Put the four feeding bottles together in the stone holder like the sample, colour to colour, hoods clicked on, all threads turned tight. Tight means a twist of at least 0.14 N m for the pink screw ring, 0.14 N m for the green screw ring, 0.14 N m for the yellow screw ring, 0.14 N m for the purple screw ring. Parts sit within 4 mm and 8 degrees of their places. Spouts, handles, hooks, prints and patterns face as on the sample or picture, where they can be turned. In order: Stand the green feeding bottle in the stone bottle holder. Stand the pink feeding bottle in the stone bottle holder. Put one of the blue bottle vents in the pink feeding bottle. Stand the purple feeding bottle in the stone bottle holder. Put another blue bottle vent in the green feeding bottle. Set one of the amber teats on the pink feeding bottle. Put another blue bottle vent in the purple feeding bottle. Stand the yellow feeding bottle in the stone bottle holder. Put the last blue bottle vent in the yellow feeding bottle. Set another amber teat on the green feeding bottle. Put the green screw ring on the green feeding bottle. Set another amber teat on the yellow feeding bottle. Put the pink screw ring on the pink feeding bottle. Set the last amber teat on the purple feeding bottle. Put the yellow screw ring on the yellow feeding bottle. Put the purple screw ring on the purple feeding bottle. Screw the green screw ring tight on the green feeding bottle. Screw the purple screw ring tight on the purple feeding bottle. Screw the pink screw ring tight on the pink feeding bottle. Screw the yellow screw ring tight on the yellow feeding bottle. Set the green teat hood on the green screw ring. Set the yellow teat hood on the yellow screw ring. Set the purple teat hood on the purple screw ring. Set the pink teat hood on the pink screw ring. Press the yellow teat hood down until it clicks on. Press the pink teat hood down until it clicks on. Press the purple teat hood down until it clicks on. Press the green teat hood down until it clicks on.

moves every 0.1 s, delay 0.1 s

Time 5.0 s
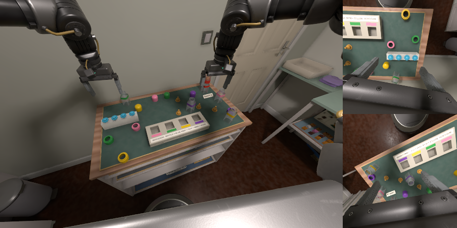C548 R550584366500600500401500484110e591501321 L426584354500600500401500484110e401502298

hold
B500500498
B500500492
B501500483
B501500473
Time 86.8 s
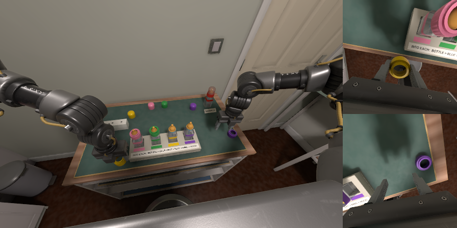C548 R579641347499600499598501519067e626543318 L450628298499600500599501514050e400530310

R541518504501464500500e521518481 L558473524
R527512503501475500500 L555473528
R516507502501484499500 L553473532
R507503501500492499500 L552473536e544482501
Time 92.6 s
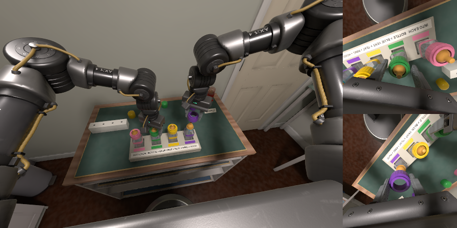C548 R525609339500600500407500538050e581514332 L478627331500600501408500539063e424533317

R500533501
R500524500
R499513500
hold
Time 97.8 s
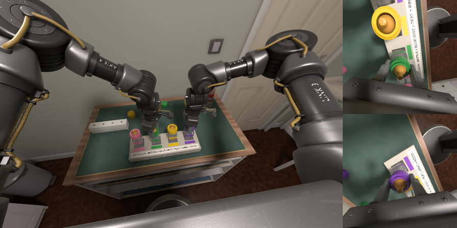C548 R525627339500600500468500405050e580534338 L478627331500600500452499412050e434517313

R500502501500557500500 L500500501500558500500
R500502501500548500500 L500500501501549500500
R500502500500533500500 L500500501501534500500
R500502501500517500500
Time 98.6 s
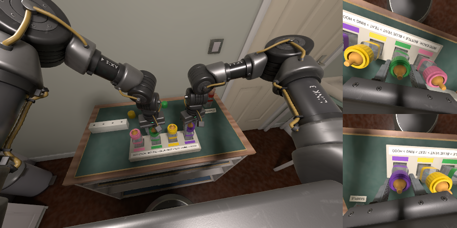C548 R525628339500600500410500456050e581536338 L478628331499600500403499474050e437514312

hold
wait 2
R500500501500500500511 L500500501501500500512
hold
hold
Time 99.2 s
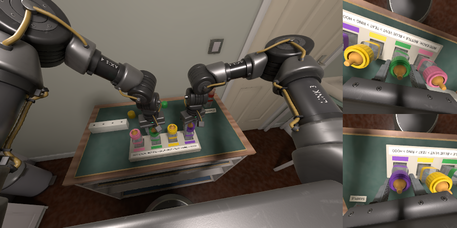C548 R525628339500600500410500456061e581536338 L478628331499600500403500474062e437514312

hold
R500500499500499500500 L500500499500499500500
R500500499500483500500e495487498 L500500499500483500500
R500501500500462500500 L500500499500462500500
R500501500501446500500e495486498 L500500500500447499500
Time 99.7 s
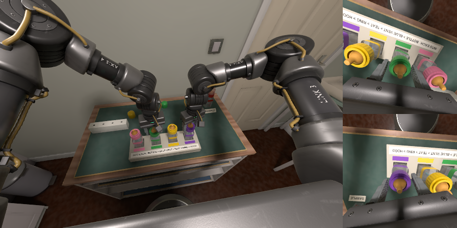C548 R525628339500600500417500444061e580533337 L478627331499600500408499462062e436514312

R499501500500442500500 L499500500500443499500
R500500500500441500500 L500500500500442500500
R500500500500441500500 L500500500500442500500
R501500499500441500500 L500500500500442500500e493509503
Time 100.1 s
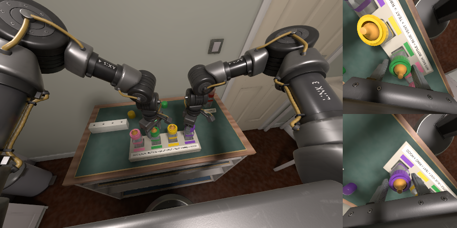C548 R525628339500600500478500402061e579531337 L478628331500600500459500409062e432519314

R500500499500440500500 L500500500500442500500
R499499500500440500500 L500500499500442500500
R500500500500441500500 L500500500500441500500
R500500500500441500500 L500500500500441500500
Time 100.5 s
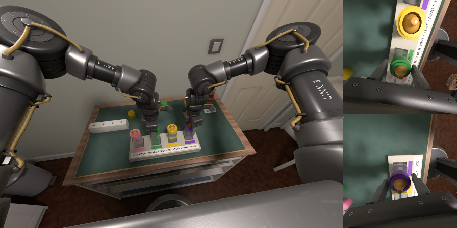C548 R524628339500600500554500416061e578529337 L478628331500600500534500406062e429523315

R500500500500441500500 L500500500500443500500
R500499500500441500500e496491498 L500500500500443500500e495510503
R500500500500441500500 L500500500500442500500
R500500500500441500500 L500500500500441500500
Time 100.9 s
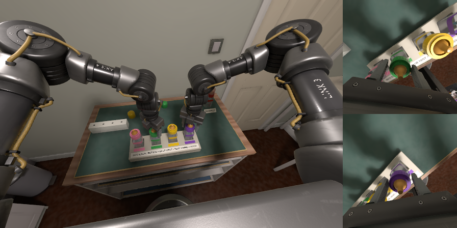C548 R525628339500600499598500478061e577527336 L478628331500600500590500456062e426528316

R500500500500441500500e495492498 L500500499500442500500
R500500500500441500500 L500500499500442500500e496510502
R500500499500441500500 L500500500500442500500
R500500499500441501500 L500500500500443500500
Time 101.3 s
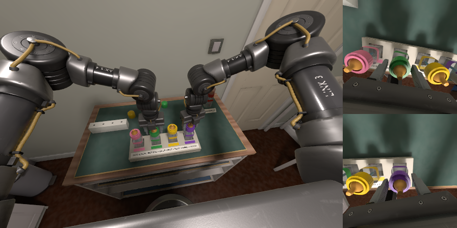C548 R525628339501600499584500554061e575524335 L478628331500600500595500531062e424532317

R500499500500441501500 L500500500500442500500e496511502
R500499500500441500500 L500500500500443500500e498503500
R500500500500441500500 L500500500500442500500e501496499
R500500499500441500500 L500500499500442500500
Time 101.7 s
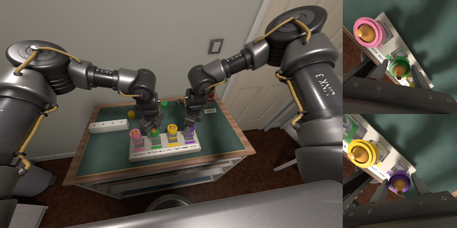C548 R524628339500600500522500598061e574521335 L478628331500600500547500588062e424534317

R501499500500441500500 L500499499500442500500e500500500
R500500500500440500500e502503501 L500501499500441500500e500499501
R500500500500440500500 L500500501500442500500
R500500500500442500500 L500500500500443500500e499504501
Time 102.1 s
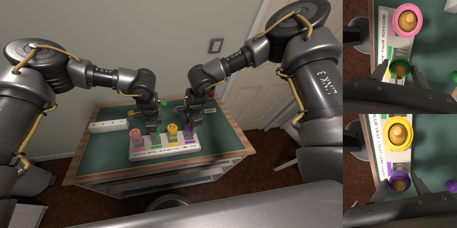C548 R525628339500600500446500584061e574521335 L478627331500600501472499596062e424534317

R500500500500442500500 L500500500500443499500e500497499
R499500500500448500500 L500499500500449499500
R500500499500457500500 L500499500500457500500
R500500500500473500500 L500500499500473500500
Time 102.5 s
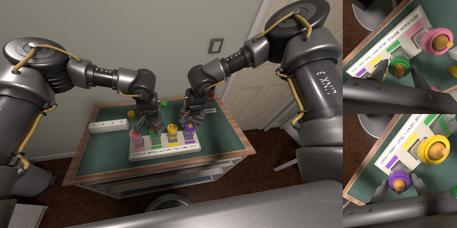C548 R525628339500600500404500528061e573519334 L478627331500600501416500555062e424534317

R500500500500487500500
hold
L500500500
L500500500500500500500
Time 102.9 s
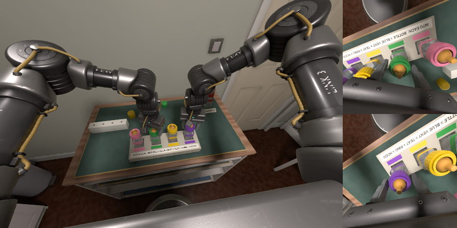C548 R525628339500600500401500510061e572519334 L478627331500600501408500539062e423535317

hold
R500500500500500500484 L500500500499500500484
hold
R500500500 L500500500500500500500
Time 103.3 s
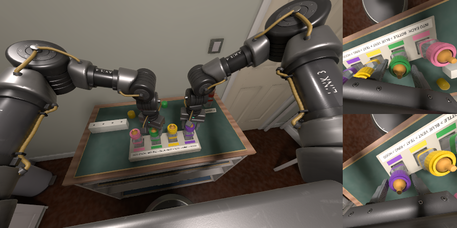C548 R525628339500600500401500510061e572519334 L478627331500600500408500539061e423535317

hold
hold
hold
R500500500500502500494 L500500500500501500495
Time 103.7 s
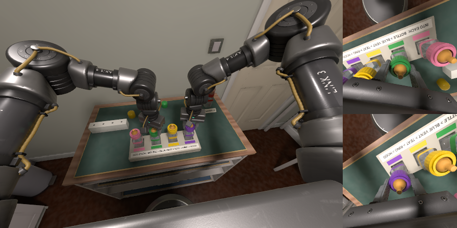C548 R525628339500600500401500510050e572519334 L478627331500600500408500539050e423535317

R500500500500518500500 L500500500500517500500e502493499
R500500500500539500500 L500500500500538500500
R500500500500553500500 L500500500500553500500
R500500500500558500500 L500500500500557500500
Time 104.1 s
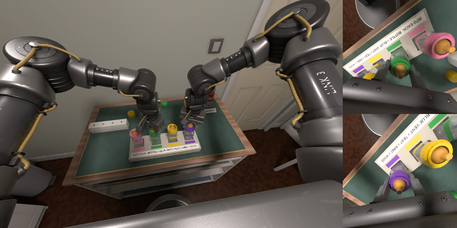C548 R525628339501600500413500550050e573521335 L478628331500600500431500572050e424532317

R500500500500558500500 L500500500500558500500e504489498
R500500500500559500500 L500500500500558500500
R500500499500558500500 L500500500501557500500
R500500500500559500500 L500500500501558500500e505487497
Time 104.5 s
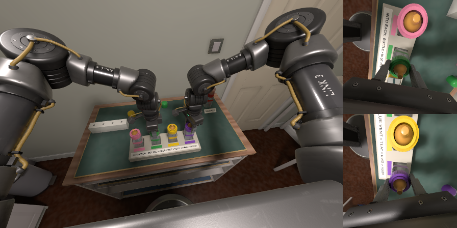C548 R525628339501600500474500596050e575524336 L478628331500600500501500600050e426529316

R499500500500558500500e504507502 L499500500500558500500
R499500500500558500500 L499500500500558500500
R499500500500559500500e503504501 L499500500500558500500
R500500500500559501500 L500500500501557500500
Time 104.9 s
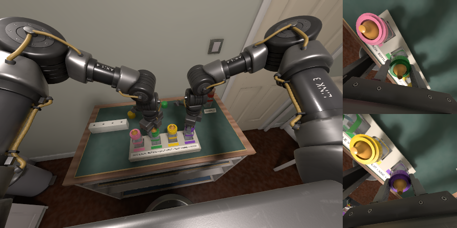C548 R525628339501600499548500588050e576527336 L478628331500600499570500571050e428524315

R500500500501559500500 L500500500501558500500
R499500500501559500500 L500500500501558500500e509489497
R499501500500558500500 L500500501501558500500
R500501500500559501500 L500500501500558500500
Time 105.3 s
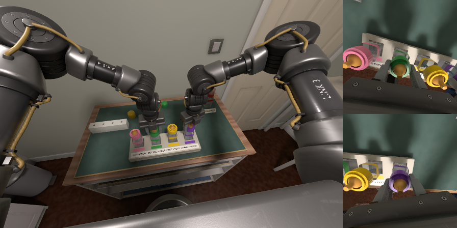C548 R525628339501600500596500528050e578530337 L478628331500600499600500502050e431520314

R500501500500559501500e504506501 L500500501501557500500e511488495
R500500500500559500500 L500500501501558500500e506493497
R499500500500559500500 L500500501501559500500
R499500500500558500500 L500500501501558500500e500500500
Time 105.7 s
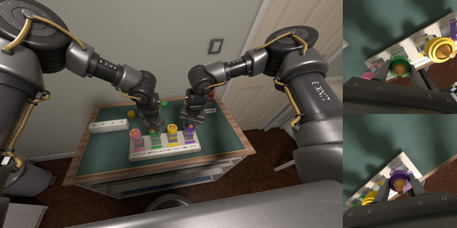C548 R525628339500600500588500452050e579532337 L478628331500600499574500432050e434517313

R499500500500559500500 L500500501501558500500e498502501
R500500500500559500500 L500500500501558500500
R500500500500558500500 L500500501500557500500e498502501
R500500500500558500500e503506501 L500500501500557500500
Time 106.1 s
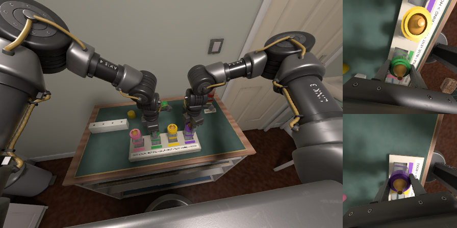C548 R525628339500600500530500404050e580535338 L478628331499600499506499400050e434518313

R500501500500559500500e499495499 L500500501500558500500e499500500
R500501500500559500500 L500500500501558499500e498500500
R500500500500559500500 L500500500501558499500
R500500500500559500500e502505501 L500500500501558499500
